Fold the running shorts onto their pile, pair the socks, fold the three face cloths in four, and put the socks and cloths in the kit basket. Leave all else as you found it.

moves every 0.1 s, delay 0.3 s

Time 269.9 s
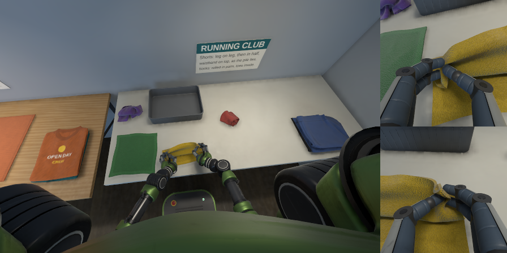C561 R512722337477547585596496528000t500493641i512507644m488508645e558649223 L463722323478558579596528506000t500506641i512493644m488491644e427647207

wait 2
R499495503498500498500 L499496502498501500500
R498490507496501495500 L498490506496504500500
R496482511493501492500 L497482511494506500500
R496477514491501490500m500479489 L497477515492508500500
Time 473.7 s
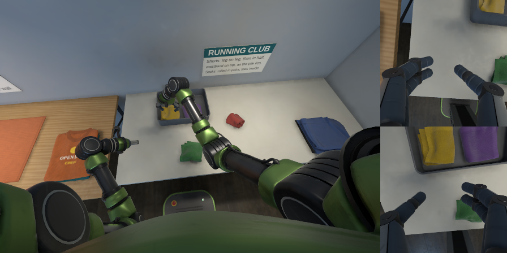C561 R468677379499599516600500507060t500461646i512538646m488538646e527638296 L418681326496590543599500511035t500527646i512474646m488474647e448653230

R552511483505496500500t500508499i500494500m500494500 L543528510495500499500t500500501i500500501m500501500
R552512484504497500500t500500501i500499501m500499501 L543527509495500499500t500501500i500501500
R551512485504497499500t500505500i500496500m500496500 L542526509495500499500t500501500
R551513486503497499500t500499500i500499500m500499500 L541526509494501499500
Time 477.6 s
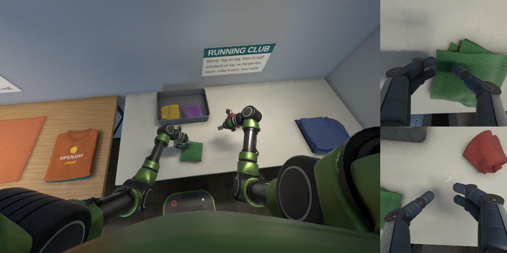C561 R555704362496595531596495527032t500475646i512524646m488524646e554653265 L486732342505600500600495504026t500522645i512479647m488479647e446651261

hold
R499500500 L499504499
hold
Lt500501501
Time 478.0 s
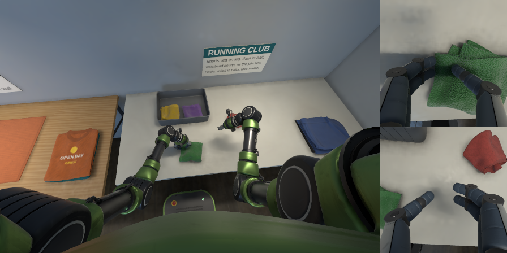C561 R555704362496595531596495527032t500475646i512524646m488524646e554653265 L486737342505600500600495504026t500522645i512479647m488479647e447651263

hold
Lt500499501i500501500m500501500
L500503499t500495499i500505499m500505499
Lt500487496i500512497m500511497
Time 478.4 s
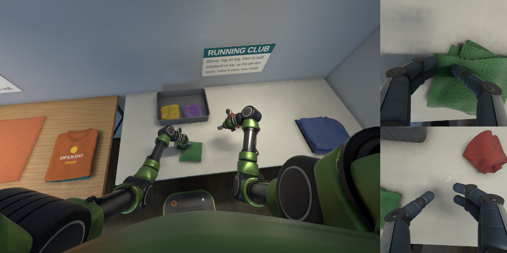C561 R554704362496595531596495527032t500475646i512524646m488524646e554653266 L486737343506600500600494504026t500522645i512479647m488479647e447651264

L501503499500500502500t500478490i500518493m500518493
L502502499t500476488i500520491m500521491
Lt500484493i500514495m500515495
L502499498500500501500t500490496i500510497m500510497
L502499498500500502500
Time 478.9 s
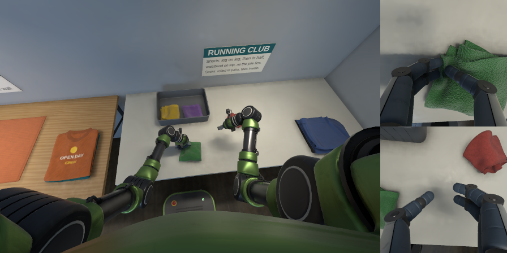C561 R554704362496595531596495527032t500475646i512524646m488524646e554653265 L487738342505600500600495504001t500508640i512490643m488490643e447651264

L502499499500500502500t500486494i500513495m500513495
L503500500500500503500
L503500500500500503500t500483491i500516493m500516493
L503500499500500503500t500480489i500518491m500518491
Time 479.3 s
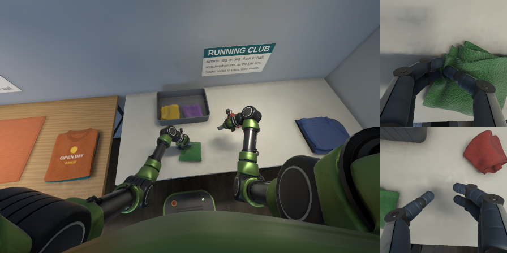C561 R554704362496595531596495527032t500475646i512524646m488524646e554653265 L487738342503600500600497504000t500508641i512491644m488491644e448651264

L502499499500500503500t500480488i500519491m500519491
L502499499500500503500t500479488
L502500499i500520490m500520490
L502500499500500502500
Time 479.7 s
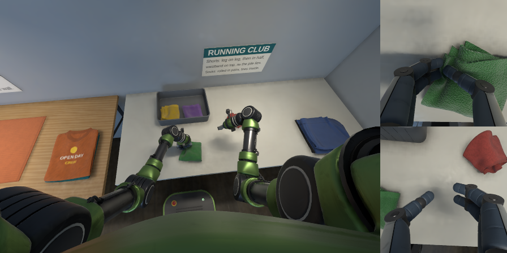C561 R554704362496595531596495527032t500475646i512524646m488524646e554653265 L488738342500600500600500504000t500507641i512491644m488491644e448650264

hold
hold
L499500499
hold
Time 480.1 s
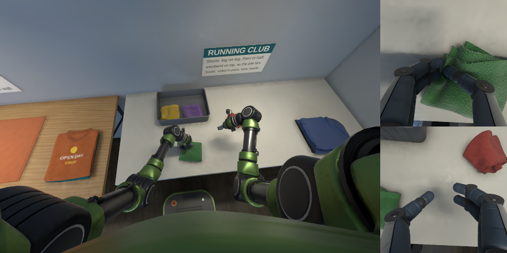C561 R554704362496595531596495527032t500475646i512524646m488524646e554653265 L489738342497600500600503504000t500507641i512491644m488491644e449650265

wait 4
L500494499501500499500
L500486499502500498500
L500477499503500498500
L501470498504500498500
L502467497505500498500
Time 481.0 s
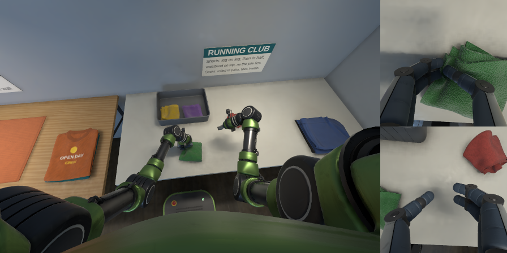C561 R554704362496595531596495527032t500475646i512524646m488524646e554653265 L489737342497600500600503504000t500507641i512491644m488491644e449650264

L504466497506501499500
L505466497506501500500
L506467497506501501500
L508467496506501501500
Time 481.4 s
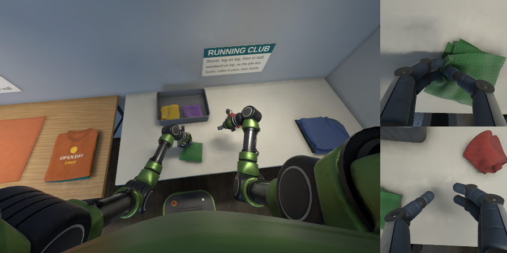C561 R554704362496595531596495527032t500475646i512524646m488524646e554653265 L489729342499600504600501504000t500507641i512492644m488491644e447652258

L509468495506501501500
L510471495506502501500
L509475495505502501500
L508480495504501501500
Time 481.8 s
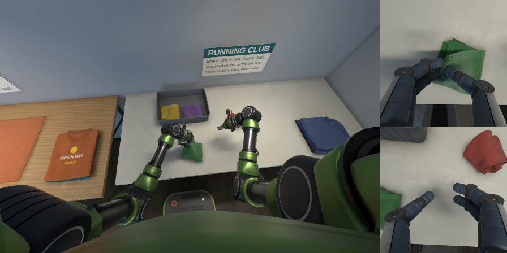C561 R554704362496595531596495527032t500475646i512524646m488524646e554653265 L492716341499599512600501503000t500507641i512492644m488491644e446653253

L506484497503501500500
L504490498502501500500
hold
hold
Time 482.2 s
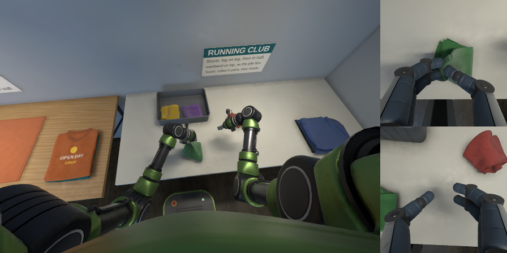C561 R554704362496595531596495527032t500475646i512524646m488524646e554653265 L495707340498598519600502501000t500507641i512492644m488491644e445653250

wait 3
L499500499
hold
hold
L500493498502500500500
L501485498504500500500
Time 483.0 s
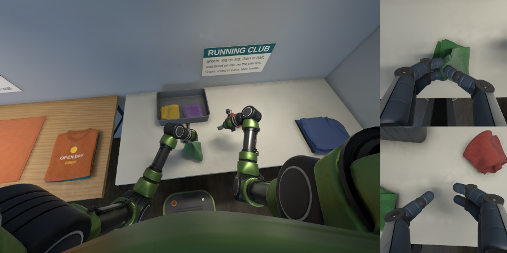C561 R554704362496595531596495527032t500475646i512524646m488524646e554653265 L496704340498598520600502500000t500507641i512492644m488491644e445653249

L502474499506500501500
L502468499507500501500
L502464500508500501500
L501463500509500501500
L501462501509500501500
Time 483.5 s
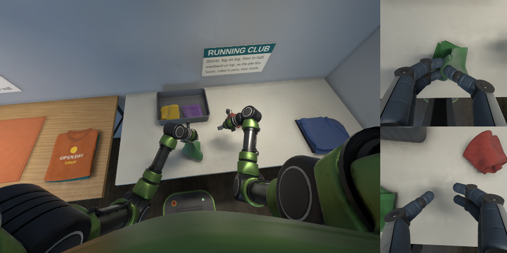C561 R554704362496595531596495527032t500475646i512524646m488524646e554653265 L496700340498597524600502500000t500507641i512492644m488491644e445654248

L500462501508500501500
L498463502508500501500
L497463502508499501500
L495464503508500501500
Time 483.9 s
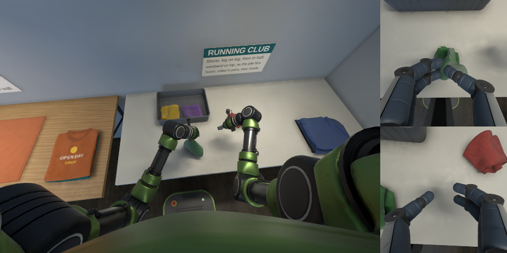C561 R554704362496595531596495527032t500475646i512524646m488524646e554653265 L497687341496594534600504501000t500507641i512492644m488491644e444654246

L494464504508500501500
L492464505508500501500
L491465506508500501500
L491468506507500501500
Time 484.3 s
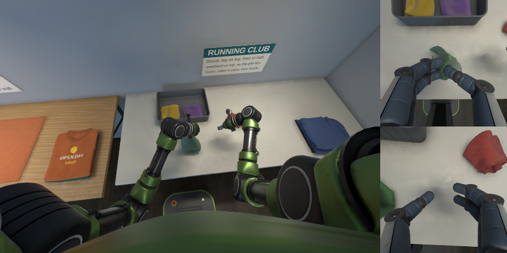C561 R554704362496595531596495527032t500475646i512524646m488524646e554653265 L496674342495590543600505501000t500507641i512492644m488491644e444654246

L492472506506500501500
L493477505505500500500
L494483503504500500500
L496490501
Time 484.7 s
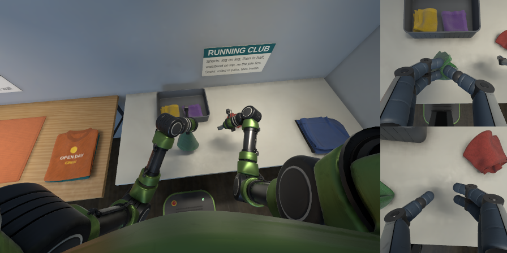C561 R554704362496595531596495527032t500475646i512524646m488524646e554653265 L494661344495586551600505502000t500507641i512492644m488491644e445654247

hold
L499498499
hold
hold
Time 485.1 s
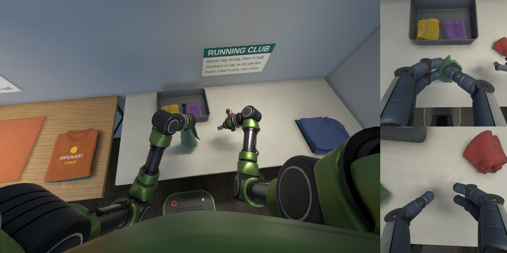C561 R554704362496595531596495527032t500475646i512524646m488524646e554653265 L492655346494583555600505502000t500507641i512492644m488492644e446653249

hold
hold
hold
hold
